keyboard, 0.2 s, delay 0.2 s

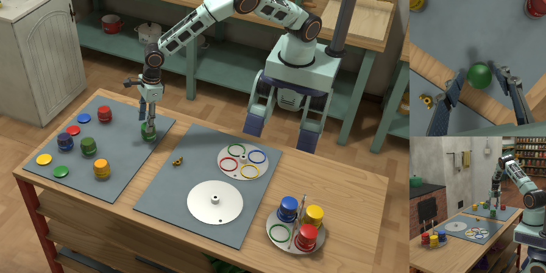R -190 1102 1265, -16 98 -8, -44 0 90, 64. Base. Camera 1999, 2 68 73, 100 -3 0

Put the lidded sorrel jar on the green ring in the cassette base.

> d5 f9 w2
